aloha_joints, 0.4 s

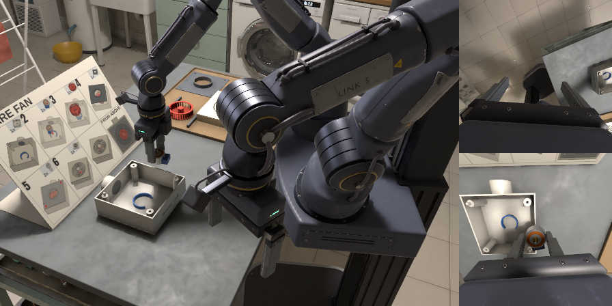R joints -27 55 -10 88 -15 46 47, 495 -28 115, -1 -1 -100, -24 -97 1, 43. L joints 13 -14 -18 113 -23 70 19, 251 424 321, 0 0 -100, 70 -71 0, 110. Torso joints 584. Base. Camera 249 834 805, 4 -79 -61, -100 -9 4
[0.224, -0.239, -0.321, 1.976, -0.396, 1.224, 0.335, 1.00, -0.475, 0.968, -0.169, 1.534, -0.267, 0.800, 0.816, 0.39, 0.584, 0.000, 0.000, 0.000]

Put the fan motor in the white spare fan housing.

[0.224, -0.240, -0.321, 1.976, -0.395, 1.225, 0.335, 1.00, -0.573, 1.135, -0.185, 1.295, -0.185, 0.891, 1.028, 0.30, 0.584, 0.000, 0.000, 0.001]
